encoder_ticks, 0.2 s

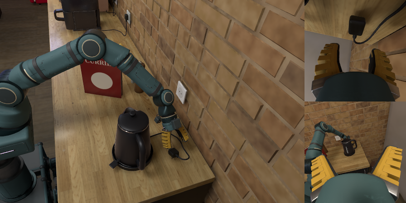R joints -14 -15 -13 132 71 66 65, 361 -79 479, 21 98 -7, 98 -21 -1, 87. L joints 72 37 9 79 43 34 82, 411 739 98, 65 8 -76, -11 99 1, 59. Torso joints 187. Camera 870 361 835, -66 35 -67, 41 91 7
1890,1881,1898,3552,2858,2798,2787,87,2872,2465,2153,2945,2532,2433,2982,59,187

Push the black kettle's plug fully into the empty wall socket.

1890,1881,1898,3552,2858,2798,2787,87,2874,2470,2155,2945,2534,2430,2977,58,187
